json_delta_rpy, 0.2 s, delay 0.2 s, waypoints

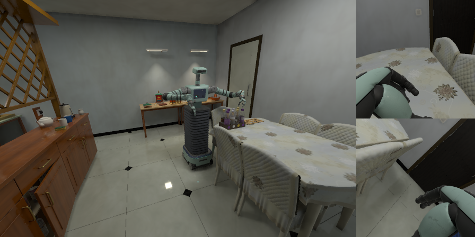R 467 -276 252, -1 0 -100, 100 0 -1, 81, tips 13 -10 103, 18 89 104, 3 90 105. L 514 335 289, 10 -61 -79, -98 -18 1, 27, tips 12 -12 104, 12 -66 105, 6 -37 62. Base. Camera 1753 -873 675, -90 29 -31, 32 95 -4

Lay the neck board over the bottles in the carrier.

{"right": {"position": {"x": -0.1, "y": 0.4, "z": 0.1}, "rotation": {"roll": -0.1, "pitch": -0.3, "yaw": 0.2}, "thumb": {"thumb_x": -0.1, "thumb_y": 0.0, "thumb_z": 0.0}}, "left": {"position": {"x": -42.5, "y": 316.2, "z": -6.2}, "rotation": {"roll": 17.9, "pitch": 0.9, "yaw": 59.6}, "thumb": {"thumb_x": 0.0, "thumb_y": 0.2, "thumb_z": 0.0}, "index": {"index_x": 0.0, "index_y": -0.1, "index_z": 0.0}, "middle": {"middle_x": 0.0, "middle_y": 0.0, "middle_z": 0.1}}, "base": {"forward": -0.4, "left": 0.7, "turn_left": 0.0}}
